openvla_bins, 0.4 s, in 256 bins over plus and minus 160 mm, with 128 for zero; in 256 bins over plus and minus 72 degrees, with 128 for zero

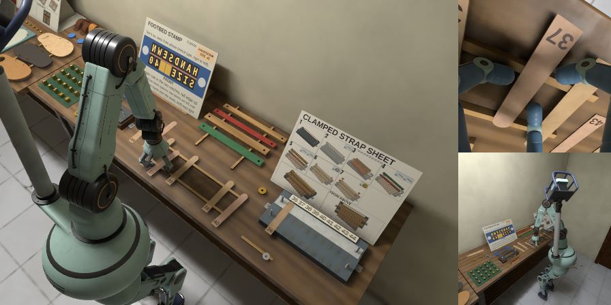R -269 44 1388, 0 61 79, -73 -54 42, 47, tips 0 -31 132, 27 16 133, -27 16 132. Base. Camera 1954, 0 -61 -79

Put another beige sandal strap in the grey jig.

128 128 128 128 128 128 50 128 135 128 122 125 128 134 125 128 128 128 128
